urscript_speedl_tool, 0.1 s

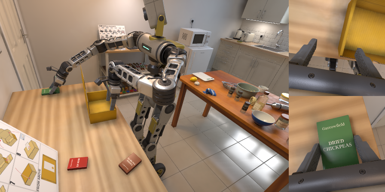R -614 598 944, -55 79 -27, -44 0 90, 69. L -140 479 671, -16 98 -7, -40 0 92, 80. Base. Camera 1466, 5 53 85, 100 -10 0

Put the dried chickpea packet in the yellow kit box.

speedl(in_tool([0.040, 0.003, -0.051, 0.00, 0.00, 0.00]), a=5) # right
rq_move(100) # right
speedl(in_tool([-0.005, -0.064, -0.006, 0.00, 0.00, 0.00]), a=5) # left
rq_move(69) # left
set_base([0.000, 0.000, 0.00])
